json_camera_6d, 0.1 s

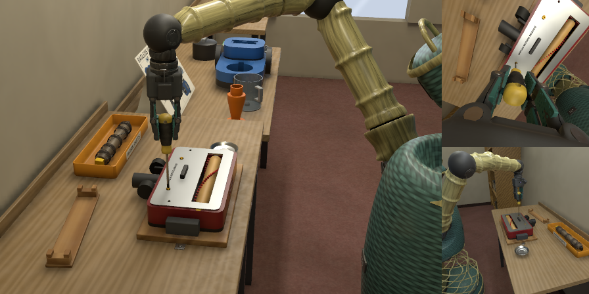R -132 -43 1302, -2 90 44, 99 -3 10, 31. Camera 744, 2 -90 -44
{"arm": {"position": [-0.132, -0.043, 1.302], "rotation": [-0.106, -0.436, 0.893, 0.994, -0.029, 0.104], "gripper": 0.031}}

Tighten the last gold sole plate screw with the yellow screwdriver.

{"arm": {"position": [-0.133, -0.048, 1.300], "rotation": [-0.141, -0.442, 0.886, 0.990, -0.045, 0.135], "gripper": 0.021}}
